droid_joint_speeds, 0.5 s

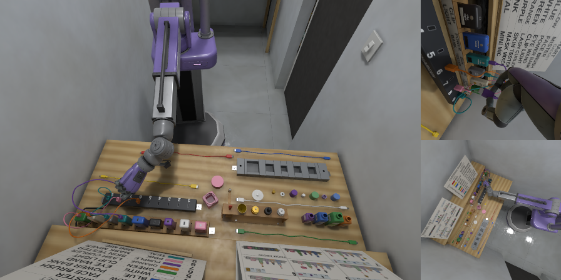R joints 4 79 166 -67 -54 16, 763 -221 150, -16 -83 -53, 98 -19 0, 0, tips 18 34 104, 18 61 104, 7 33 70, -8 29 64, -17 31 56. Torso joints 692. Base. Camera 1076 106 891, -55 3 -83, 9 100 -2

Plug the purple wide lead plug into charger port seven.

[0.01, -0.25, 0.089, -0.39, -0.05, 0.44, 1.00, 0.000, 0.002, 0.000, 0.000, 0.000, 0.000, 0.000, 0.000, 0.000, 0.000, 0.000, 0.000, 0.000, 0.000, 0.000, 0.000, 0.000, 0.000, 0.000]
